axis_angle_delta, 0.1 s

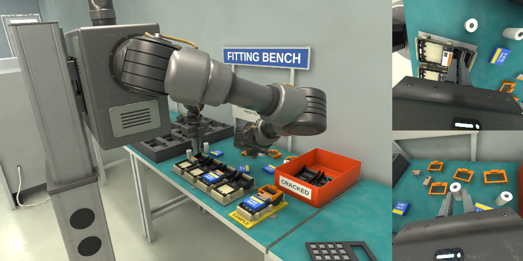R 585 3 71, 71 42 -57, 50 -86 0, 22. L 377 165 74, -1 0 -100, 99 12 0, 7. Base. Camera -121 -793 553, 44 83 -34, 87 -49 -8

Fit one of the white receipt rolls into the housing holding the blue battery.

right position: -1.0 -0.2 2.1; rotation: -0.30 0.54 -0.79 8.9; gripper: 1.2
left position: 2.9 1.0 0.4; rotation: 0.00 0.01 1.00 1.0; gripper: 0.8
base: 0.0 0.0 0.0
